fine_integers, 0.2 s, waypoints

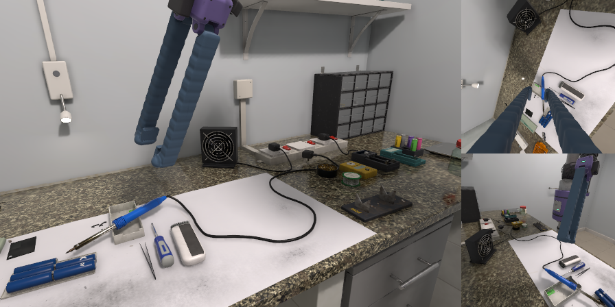R 647 639 1000, 41 27 -87, -85 -24 -47, 48. Camera 94 749 1157, 84 -44 -32, -47 -88 -3
64743,63921,100030,-21478,15549,-2477,4823

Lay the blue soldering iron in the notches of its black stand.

66430,66323,97884,-22279,16018,-4872,4823
